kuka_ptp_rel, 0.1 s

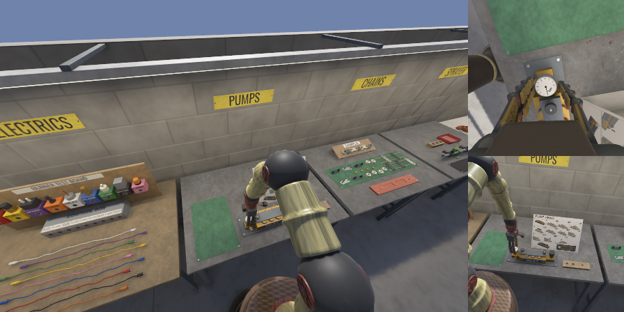R joints -16 22 43 95 0 20 -85, 500 134 102, 0 0 -100, 98 20 0, 57. Torso joints 415. Base. Camera 61 199 1058, 72 5 -69, 7 -100 0

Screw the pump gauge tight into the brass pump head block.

PTP_REL {A1 -0.06, A2 0.01, A3 -0.04, A4 0.01, A5 -0.03, A6 0.03, A7 -10.87}
